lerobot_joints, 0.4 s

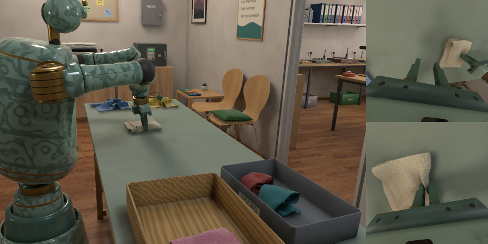R joints 107 -15 -110 75 112 -74 106, 462 164 26, 15 14 -98, 10 -99 -12, 11. L joints 82 78 -62 96 143 -113 55, 465 417 130, 0 -34 -94, -1 -94 34, 34. Torso joints 245. Base. Camera 149 -1268 469, 32 91 -28, 95 -32 2
{"right_j1.pos": 106.7, "right_j2.pos": -14.6, "right_j3.pos": -109.9, "right_j4.pos": 75.0, "right_j5.pos": 112.0, "right_j6.pos": -74.1, "right_j7.pos": 106.1, "right_grip.pos": 10, "left_j1.pos": 82.0, "left_j2.pos": 77.8, "left_j3.pos": -62.4, "left_j4.pos": 95.6, "left_j5.pos": 142.8, "left_j6.pos": -113.2, "left_j7.pos": 55.3, "left_grip.pos": 31, "t1.pos": 245.5, "forward.pos": 0.0, "left.pos": 0.0, "turn_left.pos": 0.0}

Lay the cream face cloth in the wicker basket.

{"right_j1.pos": 106.4, "right_j2.pos": -14.7, "right_j3.pos": -109.7, "right_j4.pos": 75.0, "right_j5.pos": 111.6, "right_j6.pos": -73.5, "right_j7.pos": 105.8, "right_grip.pos": 5, "left_j1.pos": 82.1, "left_j2.pos": 77.7, "left_j3.pos": -62.4, "left_j4.pos": 95.4, "left_j5.pos": 142.9, "left_j6.pos": -113.3, "left_j7.pos": 55.2, "left_grip.pos": 31, "t1.pos": 245.1, "forward.pos": 0.0, "left.pos": 0.0, "turn_left.pos": 0.0}
